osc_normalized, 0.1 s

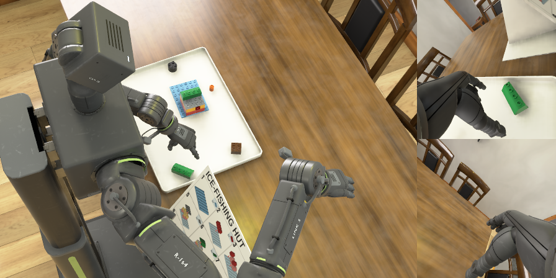R 490 -297 1196, 0 0 -100, 100 0 0, 81, tips 13 -10 103, 18 89 104, 3 90 105, -11 90 102, -24 88 86. L 291 87 826, 0 0 -100, -77 64 0, 52, tips 13 5 104, 13 -83 106, 6 -37 62, -8 -33 55, -18 -33 50. Base. Camera 21 -676 2377, 20 44 -88, 93 -36 3

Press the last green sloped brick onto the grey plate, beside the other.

[0.001, -0.002, -0.001, 0.000, 0.000, 0.000, -1.00, 0.000, 0.000, 0.000, 0.000, 0.000, 0.000, 0.000, 0.000, 0.000, 0.000, 0.000, 0.000, 0.000, 0.000, 0.000, -0.016, -0.031, -0.017, 0.002, 0.000, -0.012, -0.30, 0.000, 0.000, 0.000, 0.000, 0.000, 0.000, 0.000, 0.000, 0.000, 0.000, 0.000, 0.000, 0.000, 0.000, 0.000, 0.000, 0.000, 0.000]
